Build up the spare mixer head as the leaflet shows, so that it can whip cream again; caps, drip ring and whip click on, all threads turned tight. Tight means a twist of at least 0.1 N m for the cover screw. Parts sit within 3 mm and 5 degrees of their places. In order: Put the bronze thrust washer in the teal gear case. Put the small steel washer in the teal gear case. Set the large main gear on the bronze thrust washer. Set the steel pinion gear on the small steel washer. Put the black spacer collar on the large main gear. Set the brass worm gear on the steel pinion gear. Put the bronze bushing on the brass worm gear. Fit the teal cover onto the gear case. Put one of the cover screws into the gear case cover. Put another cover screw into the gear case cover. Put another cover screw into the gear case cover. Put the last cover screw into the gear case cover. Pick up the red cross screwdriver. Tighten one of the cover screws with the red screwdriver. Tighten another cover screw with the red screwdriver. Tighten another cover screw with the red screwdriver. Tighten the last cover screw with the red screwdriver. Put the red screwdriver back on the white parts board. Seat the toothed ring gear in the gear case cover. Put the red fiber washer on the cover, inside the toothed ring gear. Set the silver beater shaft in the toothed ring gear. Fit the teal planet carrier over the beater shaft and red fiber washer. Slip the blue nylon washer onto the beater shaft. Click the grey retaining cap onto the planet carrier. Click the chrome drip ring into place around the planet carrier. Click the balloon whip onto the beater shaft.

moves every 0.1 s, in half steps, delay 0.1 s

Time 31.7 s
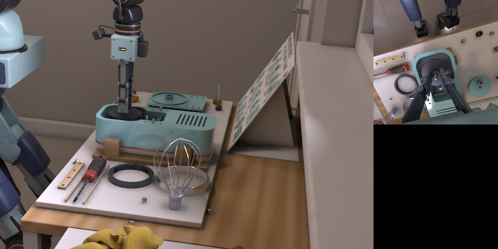C521 R468628615500600500514500599025e422488639

R500522500500500500509
hold
hold
R498496500
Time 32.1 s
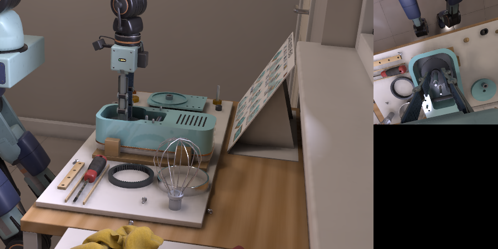C521 R468633615500600500514500599034e426491638

R498478500
R500456500
R500436500
R499426504
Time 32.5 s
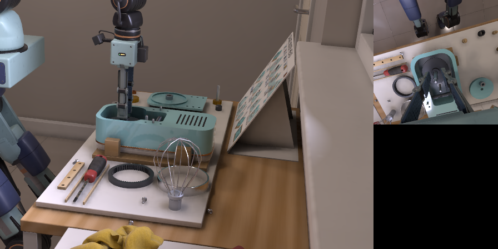C521 R468628616500600500514500599034e422488639

R496432530
R491450559500500500509
R486480583
R484506594
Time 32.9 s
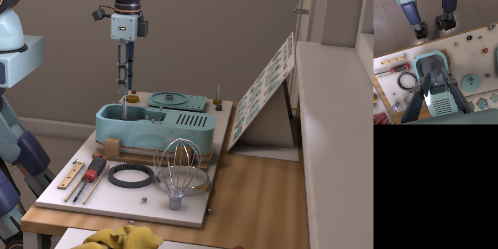C521 R467614622501600500514500599036e409482643

R485526596500500502500
R486534593
R486538593
R486540591
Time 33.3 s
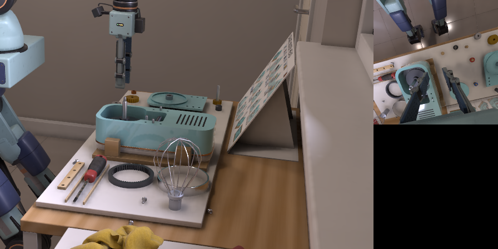C521 R463618642500600500514500599043e408482649

R484540592
R484540594
R484540594
R484540592
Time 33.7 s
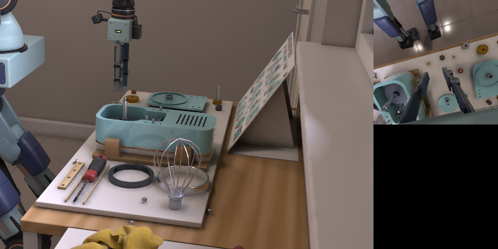C521 R460627663500600500514500599043e413484657

R486538591
R486538591
R487536587
R487534579
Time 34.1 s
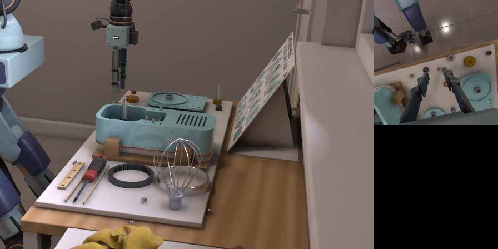C521 R456636683500600500514500599043e418489669

R489526562
R493516541
R497508521
R499502506500500500500
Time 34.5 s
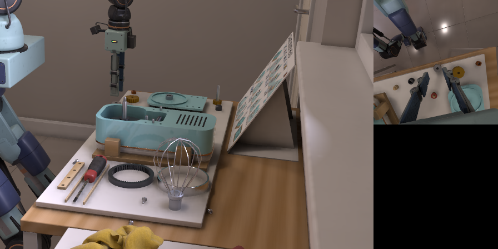C521 R454642697500600500514500599043e421494678

R500500500
hold
hold
hold
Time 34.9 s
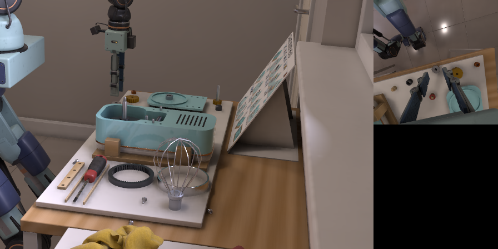C521 R454642698500600500514500599043e421494679

R500514500
R498530500
R498534502
R498530500
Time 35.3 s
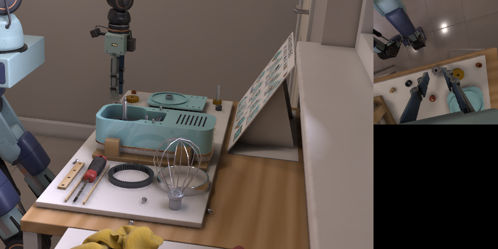C521 R454645698500600500514500599043e423496680

R500524500
R500518500
R500510500
hold
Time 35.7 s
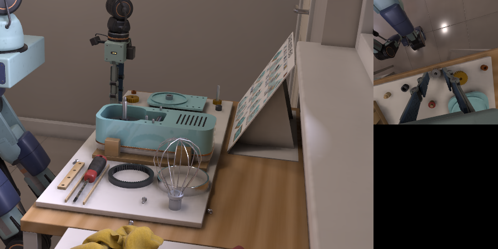C521 R453651698500600500514500599043e427500683

R500500500
R500500500500500500478
hold
hold
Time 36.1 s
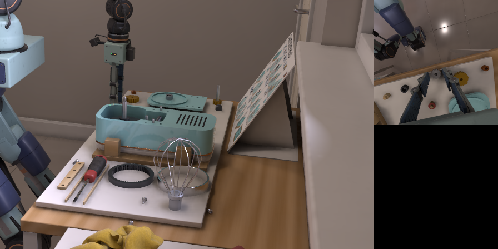C521 R453651698500600500514500599036e427500683

hold
hold
hold
R500500500500500500494
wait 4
R503482493
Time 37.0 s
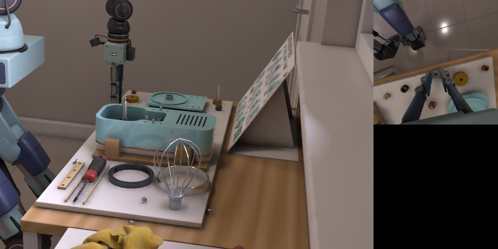C521 R453651698500600500514500599026e427500683

R507464484
R513458458
R521464432
R528464416
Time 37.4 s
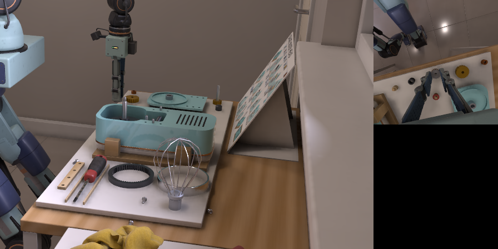C521 R456644691500600500514500599026e424496678

R529464411500500500500
R529464409
R531464409
R531464409
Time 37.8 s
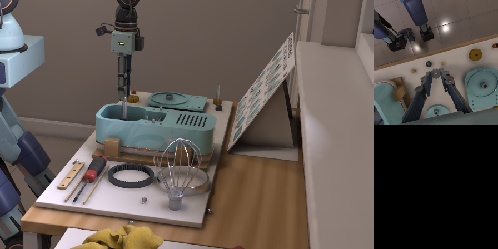C521 R462636672500600501514499599026e423490663

R531464409
R529464409
R529464409500500500500
R531466409
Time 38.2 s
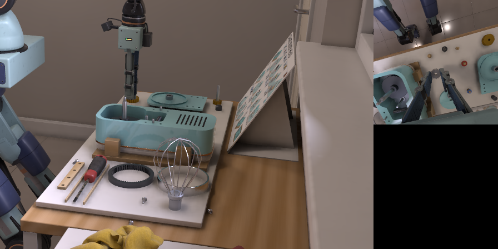C521 R469628652500600501514499599026e420487652

R530470407
R532480405
R532490405
R531500409
